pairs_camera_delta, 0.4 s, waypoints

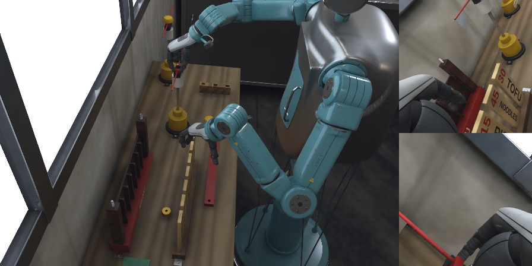R -79 -231 1389, -8 76 65, -99 -13 3, 3, tips 16 34 124, 16 60 125, 7 45 63. L 3 56 1177, -4 74 68, 76 46 -46, 96, tips 15 12 123, 21 -106 124, 4 -106 125. Base. Camera 1065, 4 -74 -68

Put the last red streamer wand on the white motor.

R: position x=+0 y=+0 z=+0 grip=+40 thumb thumb_x=-1 thumb_y=-31 thumb_z=+2 index index_x=+1 index_y=+26 index_z=+3 middle middle_x=-3 middle_y=+21 middle_z=+53 | base forward=+0 left=+0 turn_left=+0.0
